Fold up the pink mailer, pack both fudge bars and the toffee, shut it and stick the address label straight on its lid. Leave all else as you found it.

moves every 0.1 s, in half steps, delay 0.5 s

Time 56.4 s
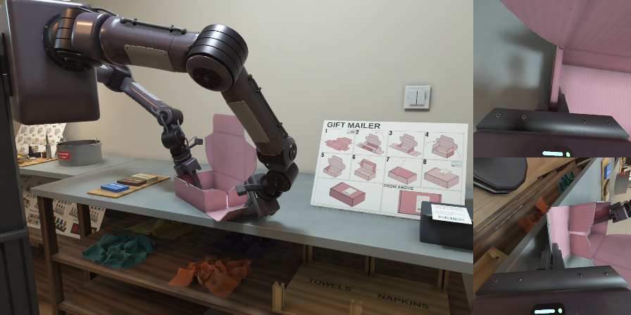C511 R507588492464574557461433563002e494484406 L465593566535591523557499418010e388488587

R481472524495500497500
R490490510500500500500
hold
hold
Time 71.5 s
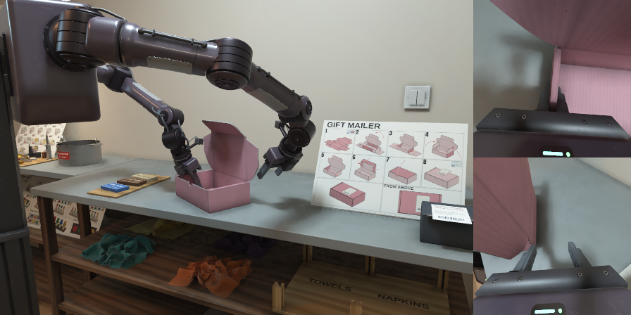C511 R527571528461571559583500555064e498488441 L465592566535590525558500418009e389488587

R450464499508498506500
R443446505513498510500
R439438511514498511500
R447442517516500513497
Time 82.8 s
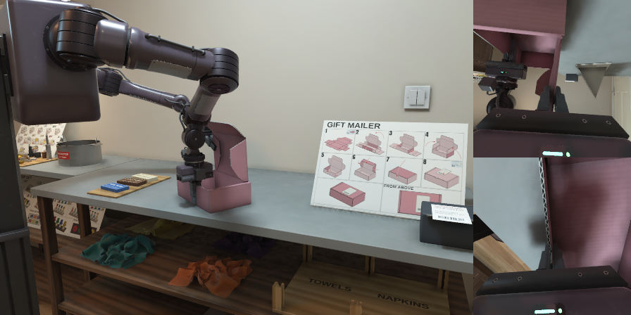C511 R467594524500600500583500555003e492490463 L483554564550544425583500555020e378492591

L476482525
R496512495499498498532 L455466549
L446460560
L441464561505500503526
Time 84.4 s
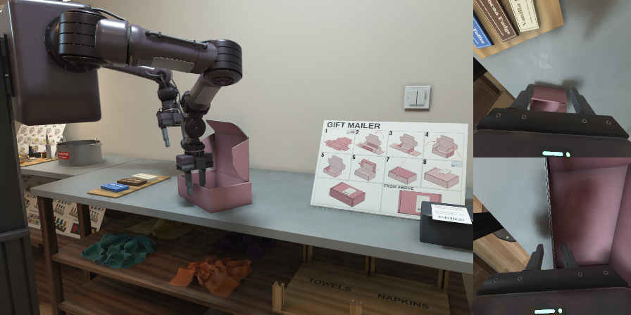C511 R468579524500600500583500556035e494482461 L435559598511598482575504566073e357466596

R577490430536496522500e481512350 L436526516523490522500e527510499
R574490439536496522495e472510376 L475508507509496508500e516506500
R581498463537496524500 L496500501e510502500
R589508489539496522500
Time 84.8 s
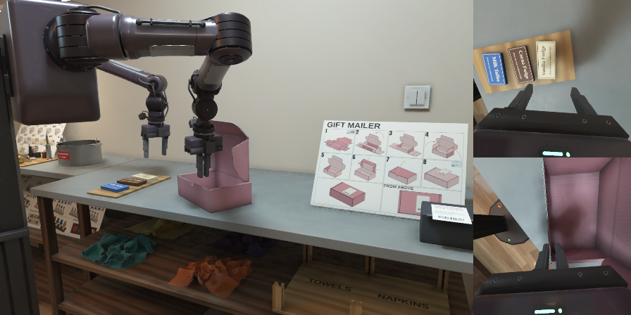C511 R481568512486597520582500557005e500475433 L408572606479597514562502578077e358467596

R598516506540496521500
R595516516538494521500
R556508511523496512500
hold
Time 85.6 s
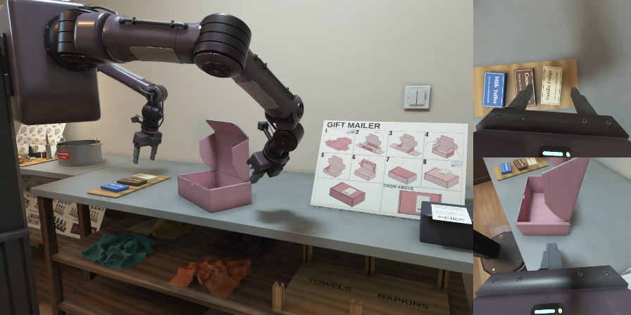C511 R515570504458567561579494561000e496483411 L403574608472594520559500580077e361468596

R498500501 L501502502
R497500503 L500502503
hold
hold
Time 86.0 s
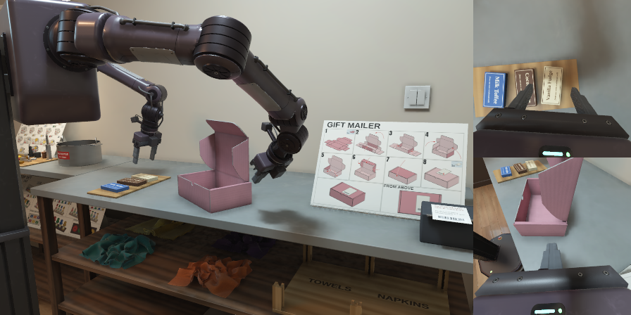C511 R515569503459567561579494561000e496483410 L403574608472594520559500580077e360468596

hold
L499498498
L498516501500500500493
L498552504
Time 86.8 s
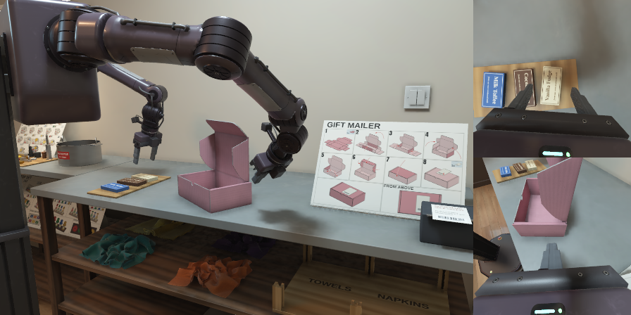C511 R515570504459567561579494560000e496483411 L403577609472594520560500580077e361469596

L496524498
L499510498
hold
hold
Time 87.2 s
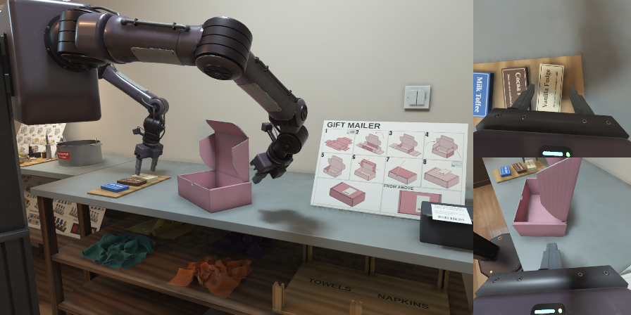C511 R515570504459567561579494561000e496483411 L403588609472594520559500580070e365476596

L497498500500500500460
L497498500500500500460
L497500500500500500460
L499500498500500500460
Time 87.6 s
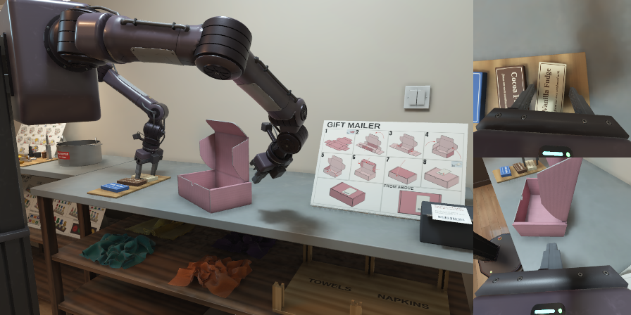C511 R515570504459567561579494560000e496483411 L403592609472594520560500580070e366477596

L499500498500500500490
L497500500500500500490
L497500500500500500490
hold
hold
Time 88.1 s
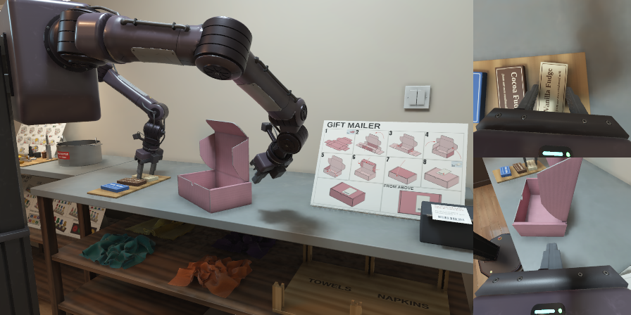C511 R515570504459567561579494561000e496483411 L403592609472594520560500580055e366477596

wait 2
L502454496500502500500
L511414488502510499500
L530424470502542499500
L548456451504574502500
L561474442506586501500
L569480439507588499500e533480493
L566482436506588498500e535478492
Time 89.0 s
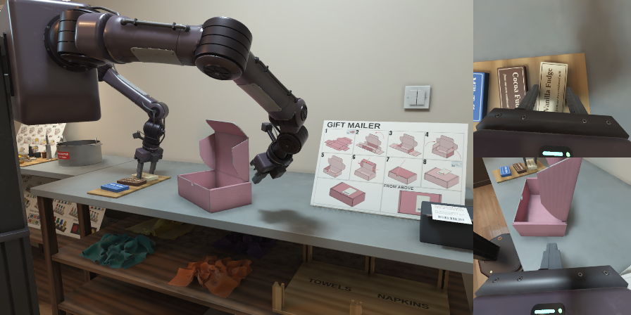C511 R515570504459567561579494561000e496483411 L404582608474594522562500578054e363473596

L565480434504588499500e523484494
L565480434504588499500e507506499
L565480431504588499500e503506500
L564482433504586499500e506492498
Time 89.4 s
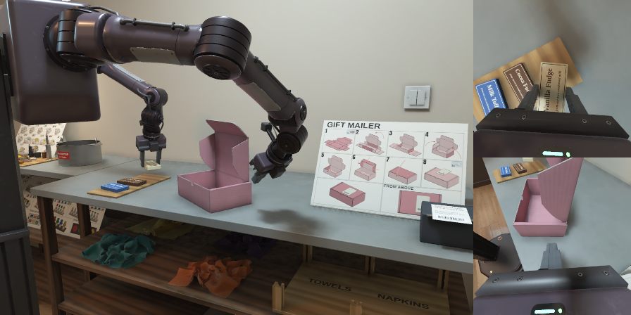C511 R515570504459567561579494560000e496483411 L415576598488593535593498536054e368468595

L567480430504584499500
L566484423504572499500
L566488416503554497500
L566494410502528499500
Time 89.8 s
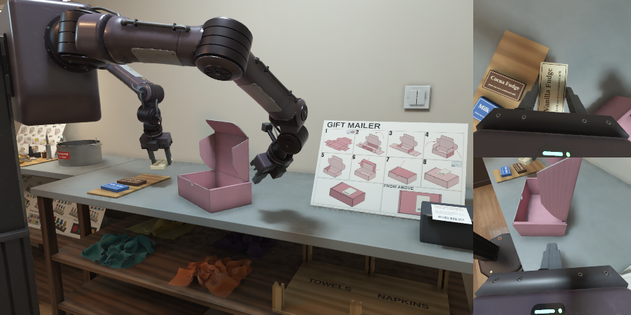C511 R515570504459567561579494560000e496483411 L430572584515591538595498468054e370467595

L568496406500508500500e611508453
L568498403e610510442
L568498403e605516433
L569500410e590518430
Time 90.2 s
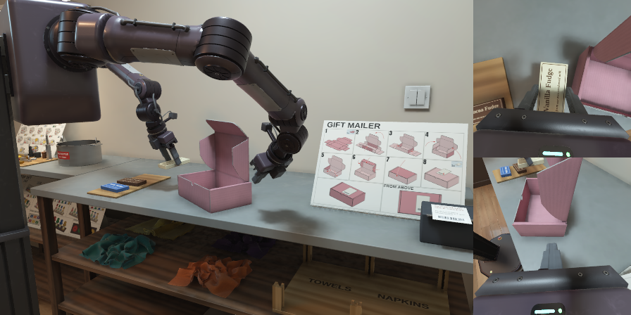C511 R515570504459567561579494561000e496483411 L445568567534590527561500421054e378465592

L572506424e577524430
L577522453e560530438
Re501502507 L582540480497502500500e544534449
L561558499494502505500
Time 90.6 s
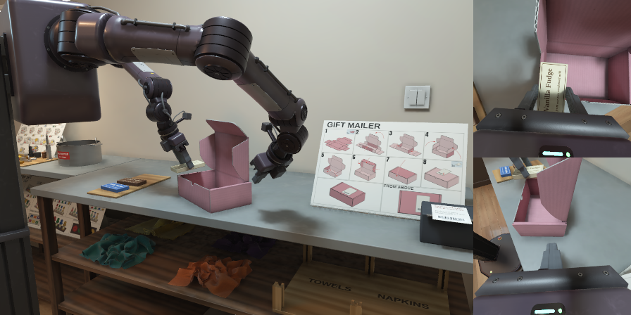C511 R515570504459567561579494560000e496483411 L463568544536590524555501416054e402467580

L534570511492500509500
L516568513494500508500
L506558511495500507500
L501544504
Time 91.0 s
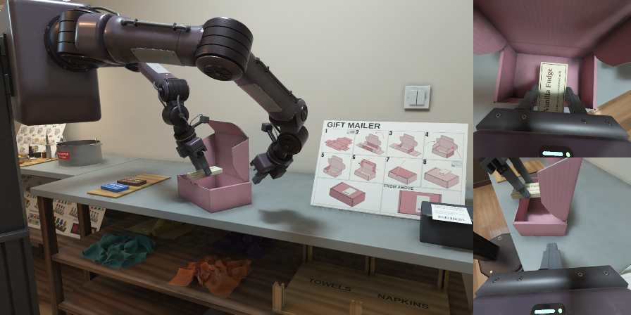C511 R515570504459567561579494560000e496483411 L481573532535591523555500416054e416473566

L497532503
L496516501
hold
L497500503
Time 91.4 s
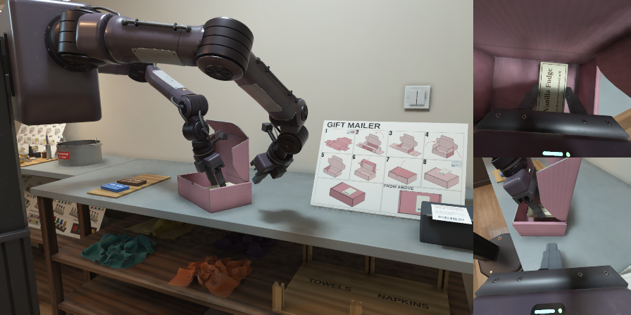C511 R515570504459567561579494560000e496483411 L487587533530594519555500416054e418483561

hold
L497500503500500500510
hold
hold
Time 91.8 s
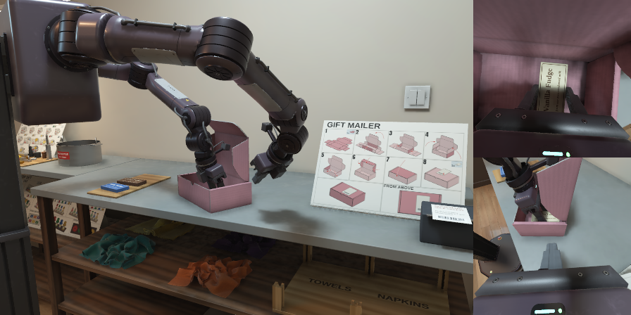C511 R515570504459567561579494560000e496483411 L487593533529594519554500416054e419486560

hold
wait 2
L496490498
L485448491502500496500
L473406486505500493500
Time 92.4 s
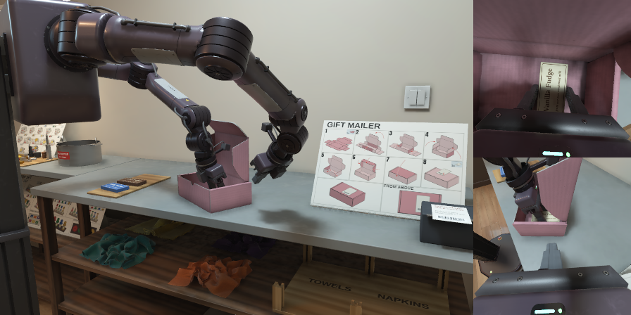C511 R515570504459567561579494560000e496483411 L487593534529594519554500416064e419486560

L451398488505500491500e482436532
L431412494507500489500
L421438520506500492500
L419462553
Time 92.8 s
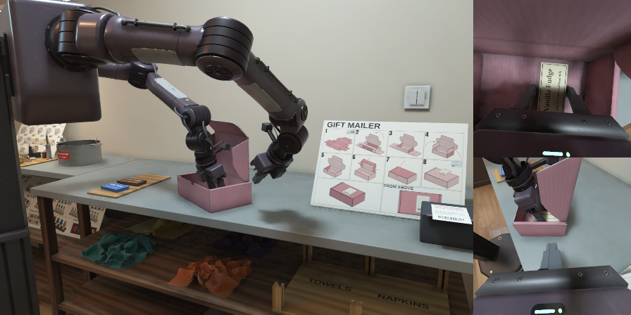C511 R515570504459567561579494561000e496483411 L486588533530594519554500416064e418483562

L422482579
L425492595
L427496598e401480565
L425498595500498500503e393480556
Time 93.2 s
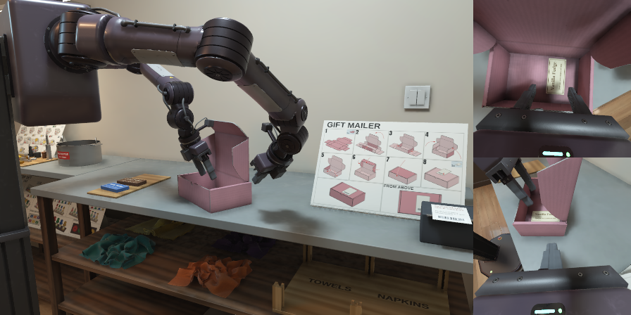C511 R515570504459567561579494560000e496483410 L473570533536590523554500416064e412471571

L425496589500494500500e393490546
L426498583500484500504e403494533
L427504569497454500500
L426508552496424501500
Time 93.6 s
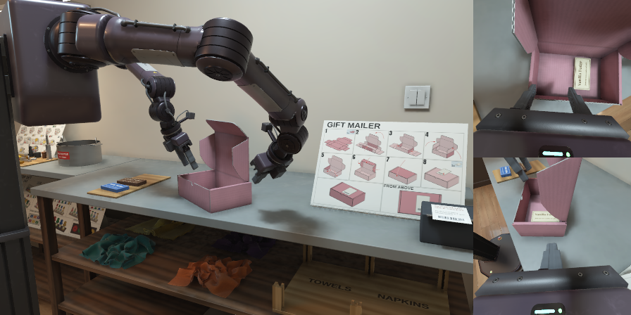C511 R515570504458567561579494561000e496483411 L457567552536590523554500416064e392466587

L426510542496412501500
L426510539497410500505e512510498
L423510539497408500500
L422510537496408501500e503510500
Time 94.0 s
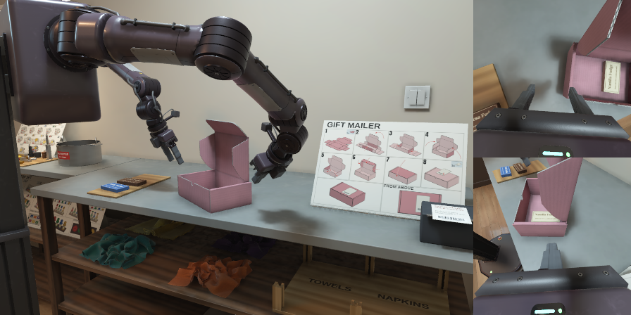C511 R515570504459567561579494560000e496483411 L438568572530591530574498433068e371464594

L423510535496410501500e496498501
L424510533496410501504e488492502
L426510532496410501500
L424510531496410501500e464502506
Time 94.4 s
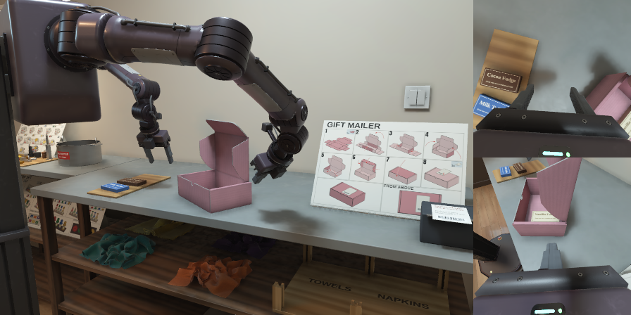C511 R515570504459567561579494561000e496483411 L425569580508592539599497487073e371467594

R497498500 L426510529494412499500e460494504
L433508526494418499500e457502504
L459504516497450500500
L484500505500484500500
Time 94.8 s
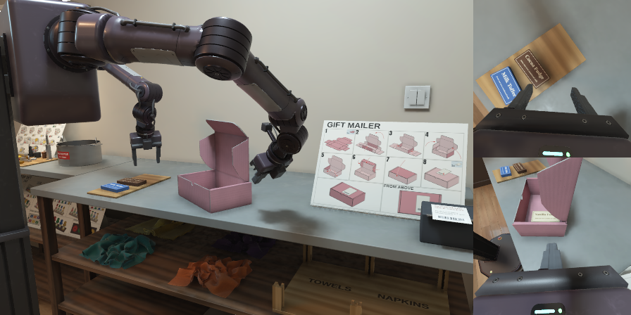C511 R515570504459567561579494560000e496483411 L408572587482593532584498554077e367467595

hold
hold
hold
L499500498
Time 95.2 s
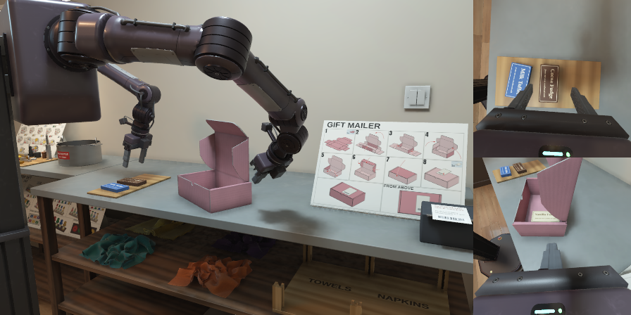C511 R515570504459567561579494561000e496483411 L394574593469594514541500591077e357467596

hold
L496498498
hold
hold
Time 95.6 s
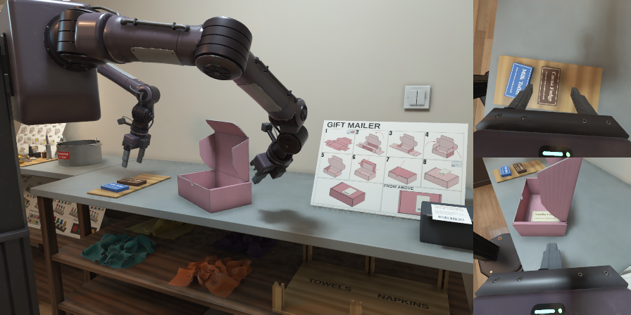C511 R515570504459567561579494561000e496483411 L395574593469594514541500591077e357467596

L499500498
hold
L499520498500502500493
L496556495500506500500
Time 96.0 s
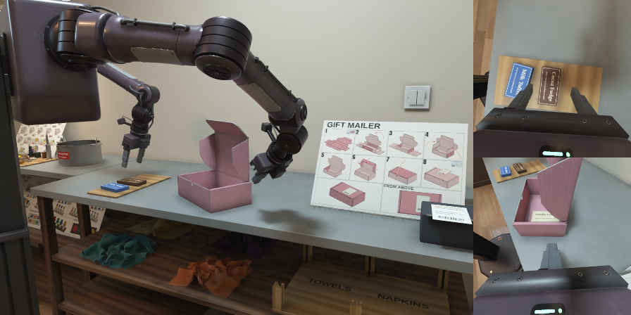C511 R515570504459567561579494561000e496483411 L394574593469594514542500591077e357467596

L495570494500506500500
L497554497500504500500
L499538498
L499532498
L499522498
L497508500
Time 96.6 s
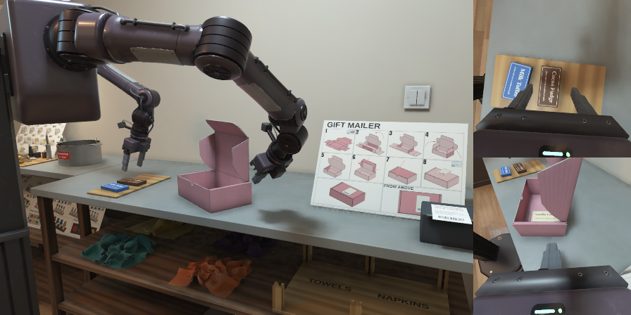C511 R515570504459567561579494560000e496483411 L394584592469594515544500590073e361472596

hold
hold
L499498498500500500460
L499500498500500500460
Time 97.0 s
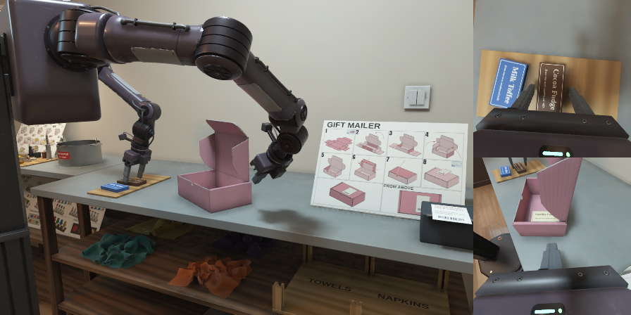C511 R515570504459567561579494561000e496483411 L394591592469594515545500589070e364476596

L499500498500500500460
hold
L497498500500500500460
L497498500502500499490
L497498500502500499490
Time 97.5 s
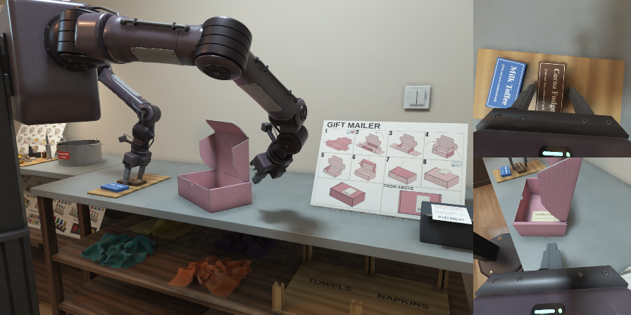C511 R515570504459567561579494561000e496483411 L394592592469594515545500589070e364476596

L499498498500500500490
hold
hold
hold
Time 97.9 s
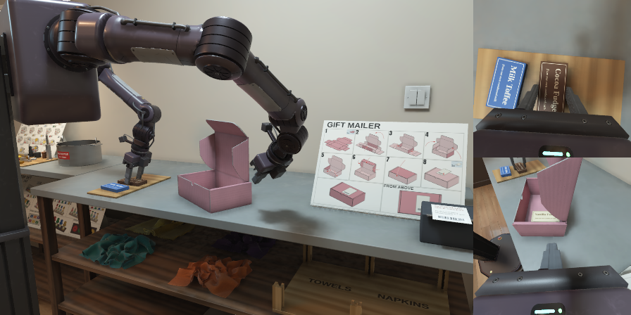C511 R515570504459567561579494561000e496483411 L394592592469594516545500589054e364476596

hold
hold
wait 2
L497498500
hold
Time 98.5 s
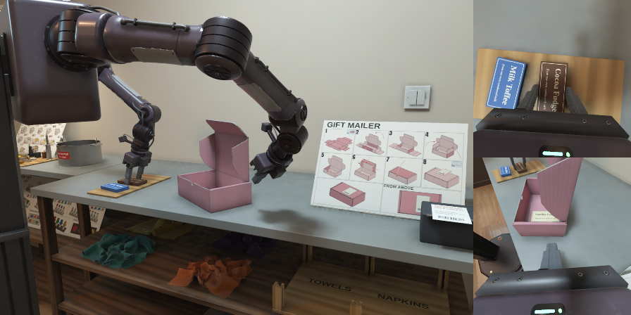C511 R515570504459567561579494560000e496483411 L394592592469594515545500589054e364476596

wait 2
Re503502507 L503452497500502500500e496472501
L511412494500510500500e490452500
L531426485503542500500
L552460476506574501500
L570474472506586501500
L576480469506588501500e557478487
L574482468504590499500e548478486
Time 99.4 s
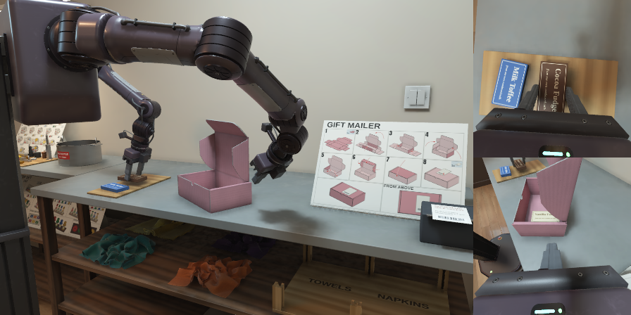C511 R515570504459567561579494561000e496483411 L397580591471594518552500585054e361471596

L572482465504590499500e537484488
L572482465504588499500e516492495
L571482463504588499500e498508501
L572482462504588499500e481520508
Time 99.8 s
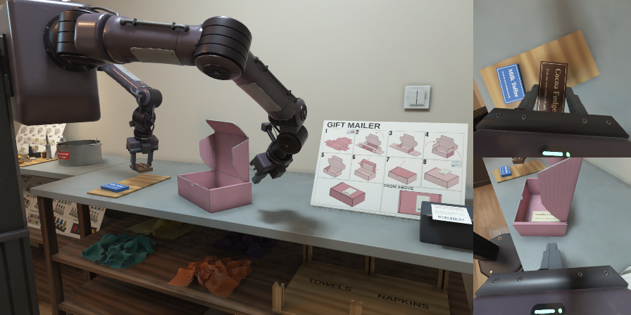C511 R515570504458567561579494561000e496483411 L412575585489593536594498535054e372466594

L572482462504588499500e478512508
L571484458504588499500e484506505
L572484449504584499500e490510503
L571488435503552497500
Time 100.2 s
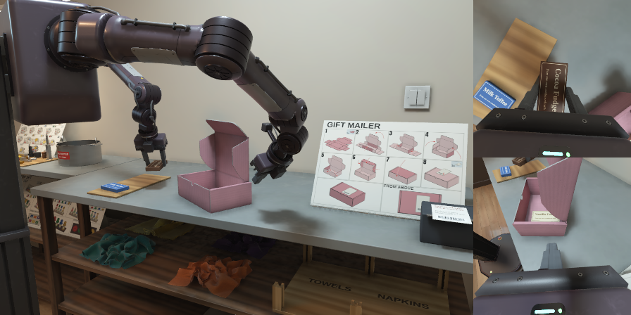C511 R515570504459567561579494560000e496483411 L429571577515591538594498467054e376464593

L572494421
L576500415500502500500
L581506422
L584522447e591522447
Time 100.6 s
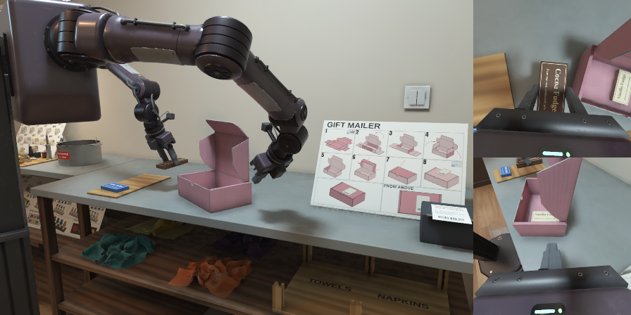C511 R515570504459567561579494561000e496483411 L444568568534590526561500421054e373467594

L582538477498500501500e570526453
L560556500497500505500
L533570509492500509500
L514570511492500509500
